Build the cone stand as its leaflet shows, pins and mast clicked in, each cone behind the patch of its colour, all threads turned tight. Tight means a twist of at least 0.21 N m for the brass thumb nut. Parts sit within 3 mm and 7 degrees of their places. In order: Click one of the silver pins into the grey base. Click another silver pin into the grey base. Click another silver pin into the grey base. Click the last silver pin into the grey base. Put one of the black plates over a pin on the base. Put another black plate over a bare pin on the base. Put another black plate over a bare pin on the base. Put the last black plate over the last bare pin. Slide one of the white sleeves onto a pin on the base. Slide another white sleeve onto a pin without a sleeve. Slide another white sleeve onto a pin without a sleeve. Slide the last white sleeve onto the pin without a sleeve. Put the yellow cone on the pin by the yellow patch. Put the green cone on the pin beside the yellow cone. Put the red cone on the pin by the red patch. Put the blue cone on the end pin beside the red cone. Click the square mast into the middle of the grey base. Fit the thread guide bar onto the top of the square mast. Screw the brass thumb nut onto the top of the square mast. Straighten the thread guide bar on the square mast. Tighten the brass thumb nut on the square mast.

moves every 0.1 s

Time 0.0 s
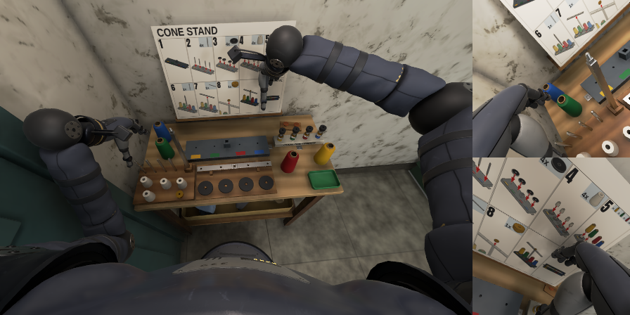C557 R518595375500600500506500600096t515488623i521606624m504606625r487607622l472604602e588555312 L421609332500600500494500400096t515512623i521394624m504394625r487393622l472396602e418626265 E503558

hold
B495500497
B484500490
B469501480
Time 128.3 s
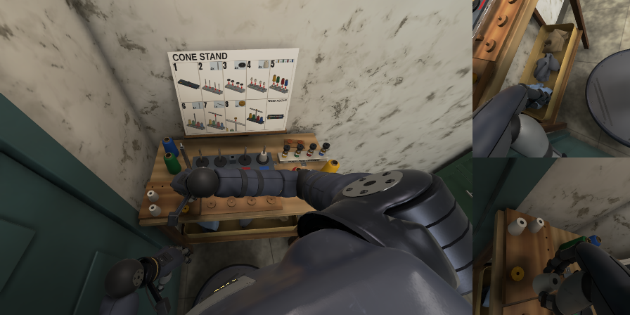C551 R456639322507599512415500552024t515526624i524566625m507565625r491540560l479540554e549616319 L446670268486596476442472423096t515512623i521394624m504394625r487393622l472396602e440630185 E467552

R544480499500516500500t501511498i499494499m499495499r500501497l500500498e525497499
R546485513500517499500l500501498
R543488525500517499500m500495498
R540490532500516500500i499494498r499501499l500501499
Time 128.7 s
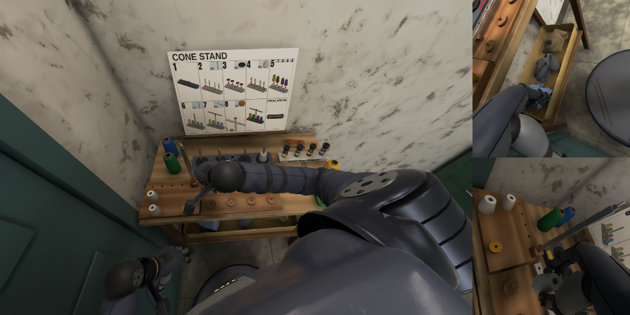C551 R474632326510599510430500571024t515527624i524566626m506565625r491541557l479540552e561614319 L446670268486596476442472423096t515512623i521394624m504394625r487393622l472396602e439630185 E467552

R536491537500514500500l500501499
R533492540500512499500t501509498m500496499r499501499
R530492542500510499500i500495499r500502499l500501500
R528493544500509500500e527477507
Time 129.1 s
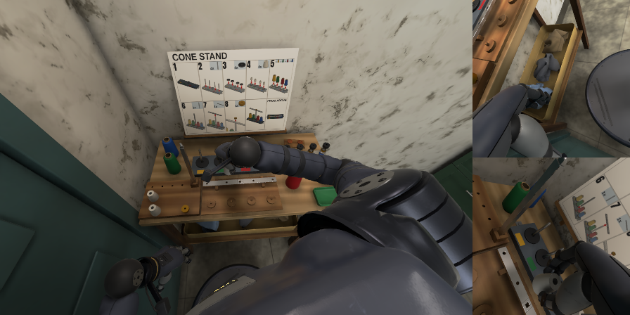C551 R490628345512599508445500584024t515527624i524566625m506565625r490543556l478542551e574606320 L446670268486596476442472423096t515512623i521394624m504394625r487393622l472396602e439630185 E467552

R527494545500508500500
R525494546501508500500
R524496546501507500500
R522498545500506500500t501511497i499494498m500495498
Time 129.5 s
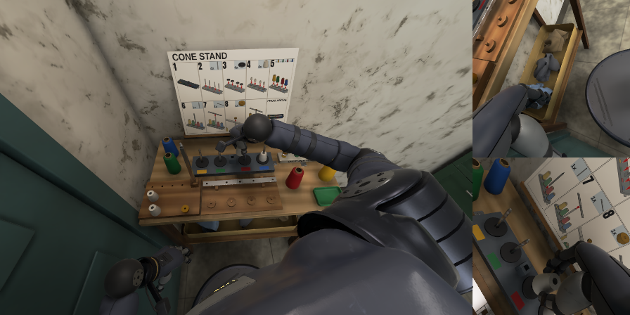C551 R501626365512599506455500589024t515527624i524566626m506565625r490543556l478542551e583597323 L446670268486596476442472423096t515512623i521394624m504394625r487393622l472396602e439630185 E467552

R516502536500505500500
R510506525501504500500
R505505512
R502502504t500509498i499495499m500496498
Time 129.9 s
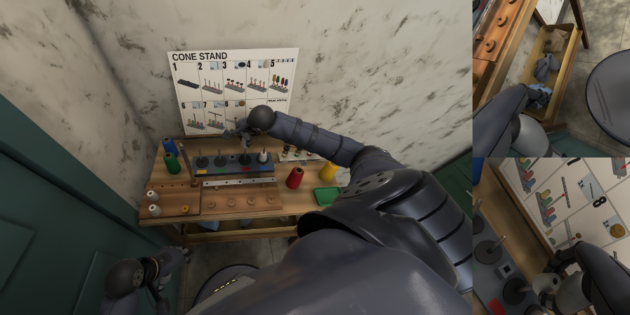C551 R505628374512599506459500591023t515527624i524566625m506565625r490543556l478542551e585595323 L446670268486596476442472423096t515512623i521394624m504394625r487393622l472396602e439630185 E467552

Rt500507498i499496499m500497498
Rm500497499
hold
hold
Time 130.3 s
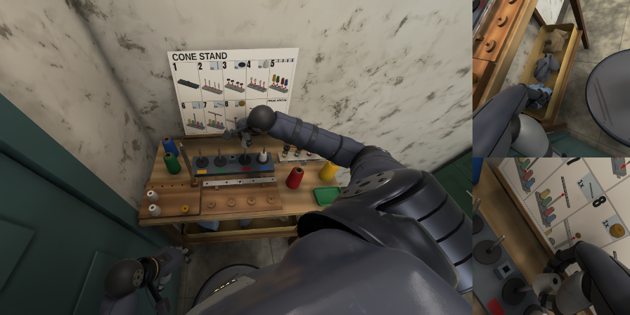C551 R505628374513599506459499591024t515526624i524566625m506565625r490543556l478542551e585595323 L446670268486596476442472423096t515512623i521394624m504394625r487393622l472396602e439630185 E467552

R499500499
hold
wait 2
R501501499
R501504499
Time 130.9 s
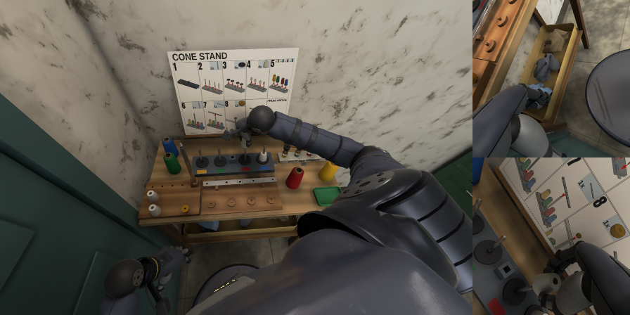C551 R505628374513599506459499591024t515526624i524566625m506565625r490543556l478542551e585595323 L446670268486596476442472423096t515512623i521394624m504394625r487393622l472396602e439630185 E467552

R501506499
R501508499
R501507499
R501505500
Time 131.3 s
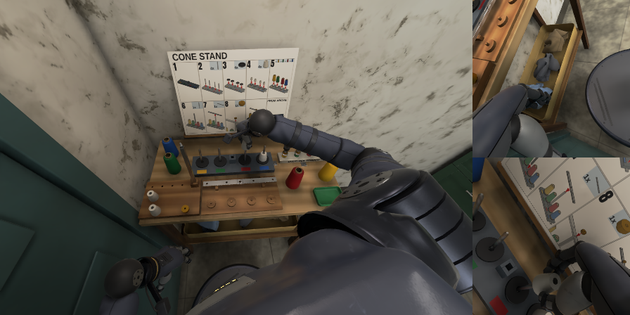C551 R506631374513599506459499591024t515526624i524566625m506565625r490543556l478542551e585596322 L446670268486596476442472423096t515512623i521394624m504394625r487393622l472396602e439630185 E467552

R500503500
hold
hold
hold
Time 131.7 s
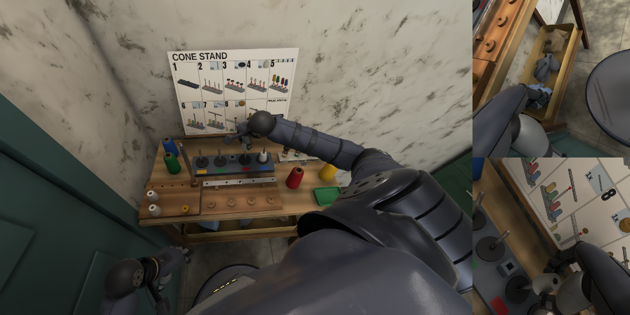C551 R506632374513599506459499591024t515526624i524566625m506565625r490543556l478542551e585596321 L446670268486596476442472423096t515512623i521394624m504394625r487393622l472396602e439630185 E467552

R500506500
R500513500
R500522500
R500528500
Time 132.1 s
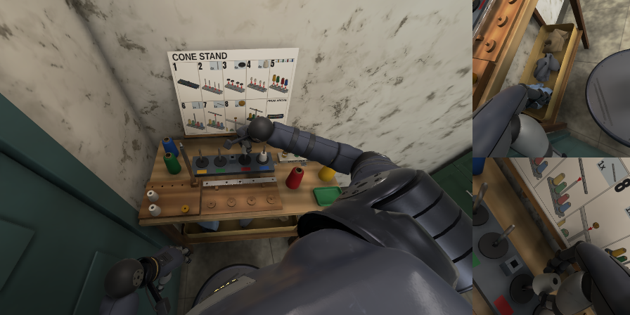C551 R506637374513599506459499591024t515526624i524566625m506565625r490543556l478542551e585598320 L446670268486596476442472423096t515512623i521394624m504394625r487393622l472396602e439630185 E467552

R500531499
R500530499
R500523500
R500516500
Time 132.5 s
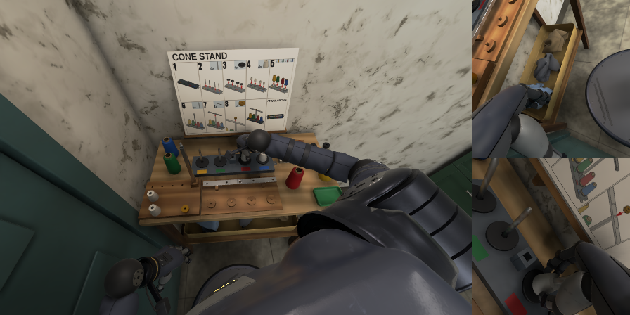C551 R506649374513599506459500591024t515526624i524566625m506565625r490543556l478542551e585602317 L446670268486596476442472423096t515512623i521394624m504394625r487393622l472396602e439630185 E467552

R500508500
hold
hold
R500500499t501506499i500497499m500497499
Rt500502500i500499500m500499500
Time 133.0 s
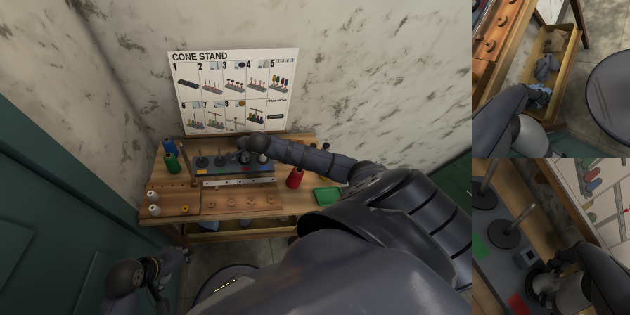C551 R506651373513599506459499591024t515526624i524566625m506565625r490543556l478542551e584602316 L446670268486596476442472423096t515512623i521394624m504394625r487393622l472396602e439630185 E467552

R500500500t500499500i500501500m500501500
R500497500t500498500i500502500m500502500
R500486500t500497500i500503500m500503500e501493506
R499473500t500496500i500504500m500504500e502489509
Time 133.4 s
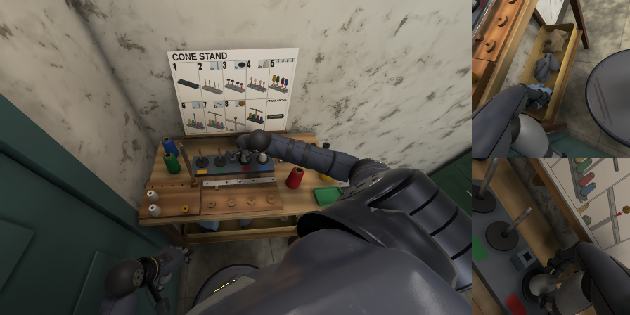C551 R506647373513599506459499591030t515523624i524569625m506568625r490543556l478542551e585601317 L446670268486596476442472423096t515512623i521394624m504394625r487393622l472396602e439630185 E467552

R498460501t500495500i500507500m500508500r500498504l501498502
R496451501499499500500t500496500r500499503l501497503
R493447502r500498506l500498506
R488447502499498501500r500500504
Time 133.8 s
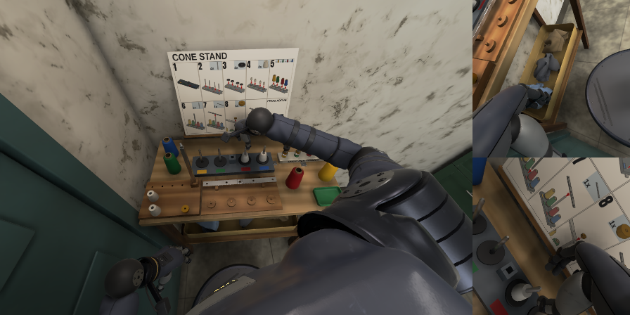C551 R504630374512599506458500591041t515519624i524575625m506575625r490541560l479539555e584596323 L446670268486596476442472423096t515512623i521394624m504394625r487393622l472396602e439630185 E467552

R482448503499497501500r500500504l500500503
R476451503499497501500r500500502l501500502
R470455502499496501500r500500502
R464460501499495502500r500500502l500500502
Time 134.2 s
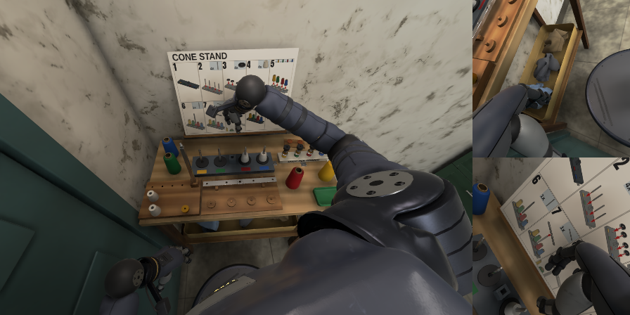C551 R492606375510599505453500588041t515519624i524575625m506575625r490541564l479539559e572594332 L446670268486596476442472423096t515512623i521394624m504394625r487393622l472396602e439630185 E467552

R458466499499494502500l500500501
R454473496499494502500r500499501
R450481493498493503500r500499501
R448489490498492503500
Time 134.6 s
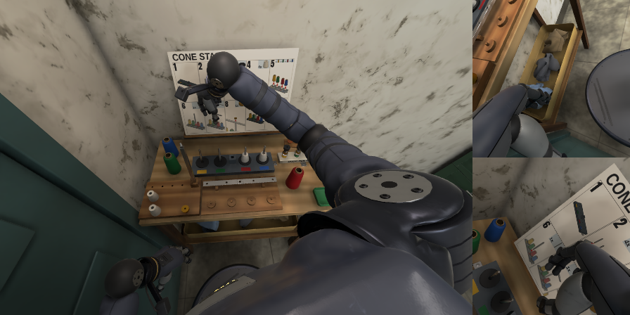C551 R472596373506600504444500583041t515519624i524575625m506575625r490540566l479539559e552592340 L446670268486596476442472423096t515512623i521394624m504394625r487393622l472396602e439630185 E467552

R449497486498492503500
R450504483498493503500
R451511480499494502500e466503497
R453516477499494502500
